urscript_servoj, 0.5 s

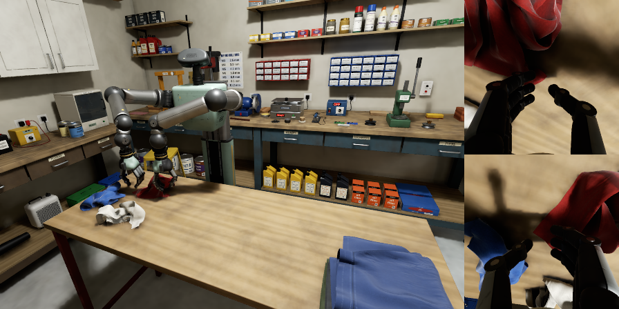R joints 105 18 -120 86 -66 16 46, 579 -109 897, 0 0 -100, -36 93 1, 29, tips 0 -24 145, 23 23 146, 0 22 146, -23 22 146. L joints 103 18 -113 92 -70 12 106, 548 79 901, 0 -1 -100, -55 84 0, 22, tips 0 20 145, 23 -19 147, 0 -19 146, -23 -18 146. Torso joints 717. Base. Camera 1333 844 1463, -83 -42 -37, -43 90 -5
servoj([1.8396, 0.3125, -2.0861, 1.5024, -1.1526, 0.2858, 0.8105]) # right
rq_move(197) # right
set_thumb([0.000, -0.024, 0.145]) # right
set_index([0.023, 0.023, 0.146]) # right
set_middle([0.000, 0.022, 0.146]) # right
set_ring([-0.023, 0.022, 0.146]) # right
servoj([1.7976, 0.3129, -1.9714, 1.5975, -1.2296, 0.2079, 1.8583]) # left
rq_move(212) # left
set_thumb([0.000, 0.020, 0.145]) # left
set_index([0.023, -0.019, 0.147]) # left
set_middle([0.000, -0.019, 0.146]) # left
set_ring([-0.023, -0.018, 0.146]) # left
set_torso([0.717])
set_base([0.000, 0.000, 0.0000])

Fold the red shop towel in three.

servoj([1.8052, 0.3023, -2.0945, 1.4819, -1.1335, 0.2641, 0.8054]) # right
rq_move(196) # right
set_index([0.023, 0.022, 0.146]) # right
servoj([1.7640, 0.2986, -1.9803, 1.5723, -1.2128, 0.1861, 1.8591]) # left
rq_move(211) # left
set_ring([-0.023, -0.019, 0.146]) # left
